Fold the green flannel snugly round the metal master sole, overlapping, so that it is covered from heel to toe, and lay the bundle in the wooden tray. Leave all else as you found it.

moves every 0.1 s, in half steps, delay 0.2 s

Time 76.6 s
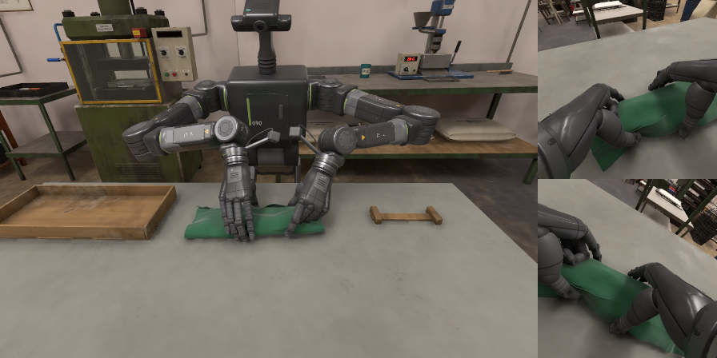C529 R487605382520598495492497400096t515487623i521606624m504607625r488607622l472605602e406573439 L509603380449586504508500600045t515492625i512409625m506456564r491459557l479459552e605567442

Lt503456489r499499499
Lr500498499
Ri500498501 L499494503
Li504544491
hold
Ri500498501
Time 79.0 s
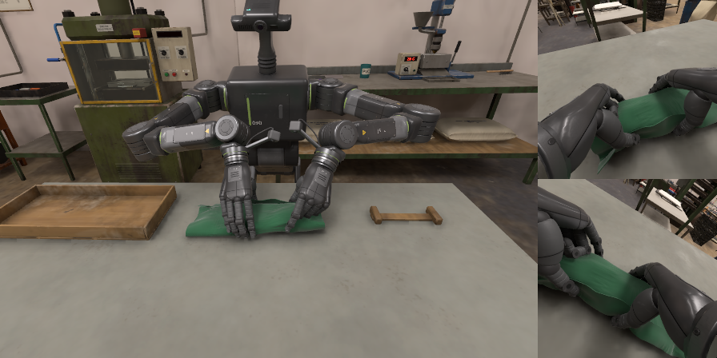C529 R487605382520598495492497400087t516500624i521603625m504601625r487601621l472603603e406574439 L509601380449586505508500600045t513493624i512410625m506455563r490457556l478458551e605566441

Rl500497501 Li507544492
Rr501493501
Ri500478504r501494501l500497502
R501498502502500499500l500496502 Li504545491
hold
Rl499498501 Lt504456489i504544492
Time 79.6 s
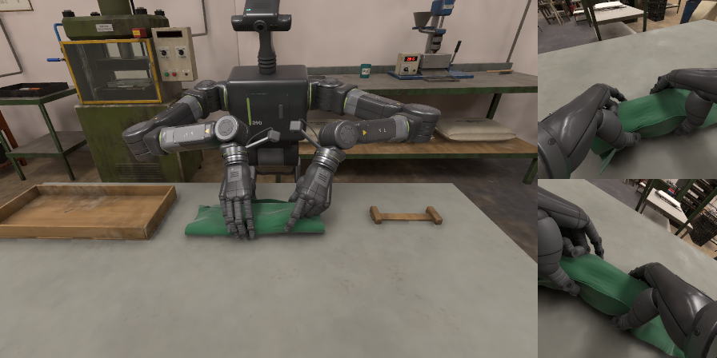C529 R487605382520598495492496400086t516500624i520602625m503600625r487600622l473600604e406574439 L509601380449586505508499600045t515491624i515409625m506455563r490457556l478458551e605566441

Rl499499501 L499498503t503462493i504539495m500500501r500500501l500500501
R499498503 Lt501485501i502518502m500501505r500500503l501501504
Rr500494501l500499501 Lt500511501i501496501m500502508r500502508l501503507
Rt501543493i500477503m501481499l500497501 Lt500519500i500486499m500500507r500503508l500502504
Lt500523497i500484497m500500506r500502506
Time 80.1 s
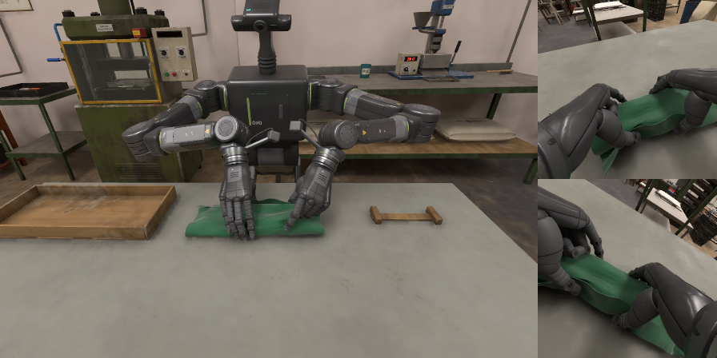C529 R487606382520598495492496400085t516502624i521602625m504602625r488602621l472601604e406574439 L509601380449586505508499600039t515488625i515412627m506456565r490457558l478459553e605566441

Rt501544492i500475502m501478499l499500500 Lt500513498i500490498m500500505r500501503l500500502
Rl500499501 Lt500505499r500500502
Rl500493504
Rl500501499 L510494502t500499500i500501500l500500502
Rl500499500 L529488500t500499500i500501500
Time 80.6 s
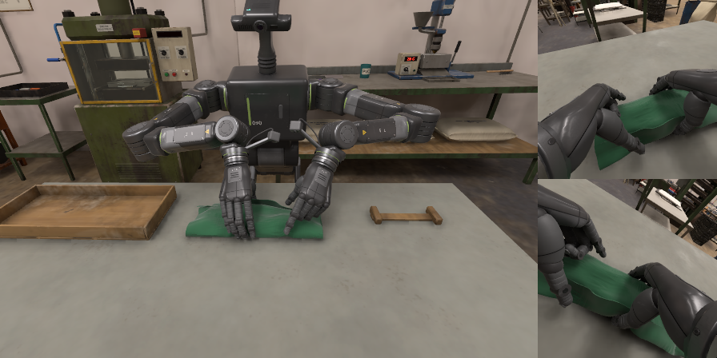C529 R487606382520598495492497400084t516502624i521600625m504601625r487601621l472600605e406574439 L509601380448586504508500600068t515510624i515397625m506456574r490460566l478461558e605566441

Rl500501500 L554478498499500498500
Rl500493503 L577470496500500496500i500499500l501500500
R499484503l500493504 L592462496499500487500e541470538
R499470503l500502499 L601460496499500478500e536464536
R498442501500500500500l500494503 L602454502498500470500
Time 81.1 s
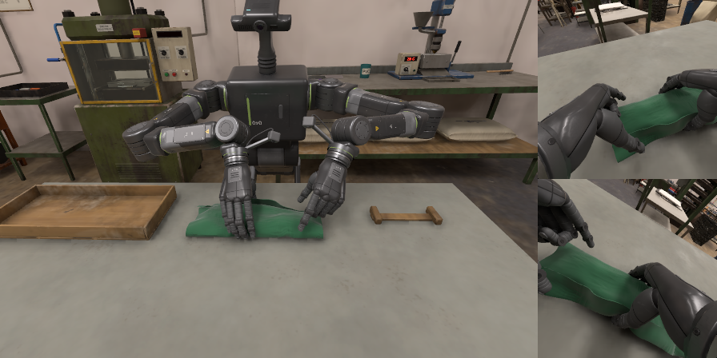C529 R487606382520598495492497400084t517502624i521601625m504601625r487601621l472598605e406574438 L521597379450587504508500600067t515509624i515398625m506456574r490460566l479461560e613563449

R495416502l500501500e505452491 L601450514496500467500
R478398505499498503500e494444496 L591450527497500469500
R459394506500498504500t501545492i499474502l500498501e482444504 L582454535498500472500
R433408506501498506500e464454516 L564460535498500477500
R411432507501498506500t501545492e445468529 L545470528500500485500
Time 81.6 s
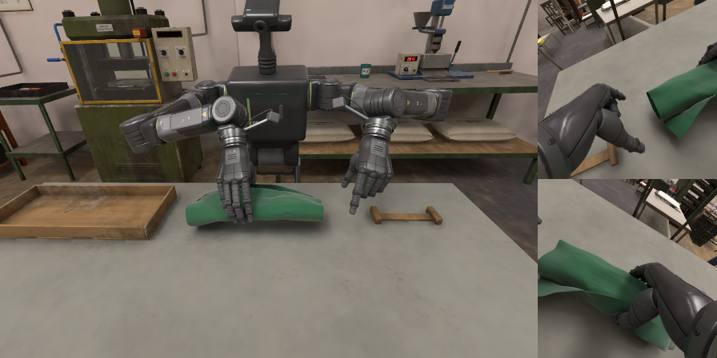C529 R484589383518598496493497400083t518503624i521601625m504601625r487601622l473597606e405563438 L548586381473596502508500600066t515509624i515398625m506456574r490460566l479461559e621555459

R394458508501498506500m501479499l500498501e432484539 L525482517
R388478509501500506500e427496548 L509492509501500497500
R385488508501500506500l500498501e428500554
R386490510499498507500l500498501e430502560
R386492510e436504562
